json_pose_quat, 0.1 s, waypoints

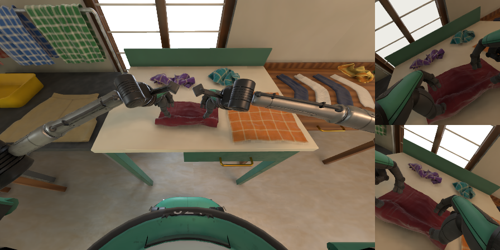R 473 -70 918, 5 25 -97, 100 -2 5, 39, tips 14 20 124, 23 74 126, 6 74 126, -10 40 66, -21 39 60. L 477 75 922, 2 -24 -97, -100 3 -3, 38, tips 15 -20 124, 24 -73 125, 7 -74 125, -10 -40 66, -22 -39 60. Base. Head 0 48. Camera 124 0 1303, 58 0 -81, 0 -100 0
{"right": {"position": [0.473, -0.070, 0.918], "rotation": [0.070, -0.706, -0.697, -0.106], "gripper": 0.039, "thumb": [0.014, 0.020, 0.124], "index": [0.023, 0.074, 0.126], "middle": [0.006, 0.074, 0.126], "ring": [-0.010, 0.040, 0.066], "little": [-0.021, 0.039, 0.060]}, "left": {"position": [0.477, 0.075, 0.922], "rotation": [0.076, 0.689, -0.714, 0.096], "gripper": 0.038, "thumb": [0.015, -0.020, 0.124], "index": [0.024, -0.073, 0.125], "middle": [0.007, -0.074, 0.125], "ring": [-0.010, -0.040, 0.066], "little": [-0.022, -0.039, 0.060]}, "base": [0.000, 0.000, 0.000], "head": [0.001, 0.839]}

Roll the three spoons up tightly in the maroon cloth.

{"right": {"position": [0.469, -0.070, 0.917], "rotation": [0.036, -0.700, -0.700, -0.137], "gripper": 0.038, "thumb": [0.015, 0.021, 0.124], "index": [0.023, 0.074, 0.125], "ring": [-0.010, 0.041, 0.065]}, "left": {"position": [0.472, 0.075, 0.922], "rotation": [0.045, 0.683, -0.717, 0.130], "gripper": 0.039, "ring": [-0.010, -0.040, 0.065], "little": [-0.021, -0.039, 0.060]}}
